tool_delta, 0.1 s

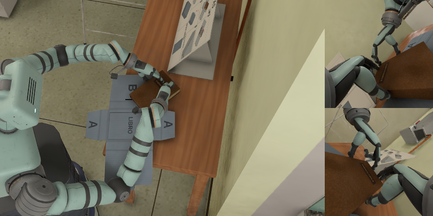R 25 1338 764, 20 89 41, 35 -46 82, 59, tips 12 2 104, 17 74 106, 4 74 105. L -22 1336 823, 45 89 -13, -84 46 28, 42, tips 7 0 104, 12 -74 105, 5 -36 63. Base. Camera 2205, 0 89 47, 100 -1 0

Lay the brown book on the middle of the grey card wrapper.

R551516505499501502485t520521497i500500500m500500500 L484534481500499494484t515472498i500499500m500500500 B500500500
